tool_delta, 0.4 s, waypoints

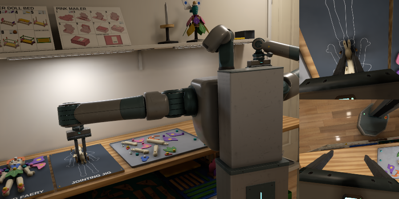R 647 245 1493, 0 100 0, -98 0 -19, 128. L -429 545 1331, 0 100 0, -91 0 -41, 24. Base. Camera 1356, -1 18 98, 100 8 0

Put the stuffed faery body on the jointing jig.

R500500500500500500500 L500501500500500500540 B500500500
